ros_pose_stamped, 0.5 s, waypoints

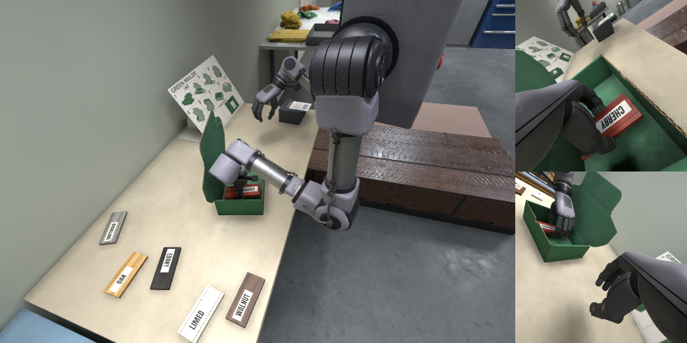R 450 -151 133, 9 15 -98, 49 85 17, 31, tips 14 24 124, 23 70 125, 5 70 125, -13 71 121, -33 70 110. L 356 179 39, 0 -1 -100, -49 87 0, 50, tips 15 -13 124, 23 -79 126, 5 -78 126, -13 -75 122, -33 -72 110. Base. Camera -71 652 714, 43 -59 -68, -84 -53 -7
right_pose: {position: {x: 0.4500, y: -0.1508, z: 0.1329}, orientation: {x: 0.256, y: 0.963, z: 0.083, w: 0.025}}
right_gripper: {position: 0.0311}
right_thumb: {thumb_x: 0.0145, thumb_y: 0.0239, thumb_z: 0.1243}
right_index: {index_x: 0.0225, index_y: 0.0698, index_z: 0.1254}
right_middle: {middle_x: 0.0050, middle_y: 0.0702, middle_z: 0.1251}
right_ring: {ring_x: -0.0129, ring_y: 0.0706, ring_z: 0.1214}
right_little: {little_x: -0.0330, little_y: 0.0704, little_z: 0.1096}
left_pose: {position: {x: 0.3558, y: 0.1787, z: 0.0385}, orientation: {x: 0.253, y: -0.967, z: 0.002, w: 0.002}}
left_gripper: {position: 0.0505}
left_thumb: {thumb_x: 0.0152, thumb_y: -0.0131, thumb_z: 0.1244}
left_index: {index_x: 0.0233, index_y: -0.0786, index_z: 0.1255}
left_middle: {middle_x: 0.0050, middle_y: -0.0785, middle_z: 0.1256}
left_ring: {ring_x: -0.0133, ring_y: -0.0753, ring_z: 0.1216}
left_little: {little_x: -0.0332, little_y: -0.0717, little_z: 0.1095}
base: {forward: 0.0000, left: 0.0000, turn_left: 0.000}

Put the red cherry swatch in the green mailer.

right_pose: {position: {x: 0.4506, y: -0.1506, z: 0.1329}, orientation: {x: 0.256, y: 0.963, z: 0.083, w: 0.025}}
right_gripper: {position: 0.0307}
right_thumb: {thumb_x: 0.0144, thumb_y: 0.0240, thumb_z: 0.1243}
right_index: {index_x: 0.0229, index_y: 0.0695, index_z: 0.1251}
right_middle: {middle_x: 0.0050, middle_y: 0.0695, middle_z: 0.1251}
right_ring: {ring_x: -0.0132, ring_y: 0.0699, ring_z: 0.1213}
right_little: {little_x: -0.0327, little_y: 0.0699, little_z: 0.1096}
left_pose: {position: {x: 0.3558, y: 0.1785, z: 0.0203}, orientation: {x: 0.253, y: -0.967, z: 0.002, w: 0.001}}
left_gripper: {position: 0.0356}
left_thumb: {thumb_x: 0.0172, thumb_y: -0.0372, thumb_z: 0.1204}
left_index: {index_x: 0.0223, index_y: -0.0642, index_z: 0.1232}
left_middle: {middle_x: 0.0050, middle_y: -0.0682, middle_z: 0.1233}
left_ring: {ring_x: -0.0133, ring_y: -0.0755, ring_z: 0.1220}
left_little: {little_x: -0.0329, little_y: -0.0716, little_z: 0.1095}
base: {forward: -0.0001, left: 0.0000, turn_left: 0.000}
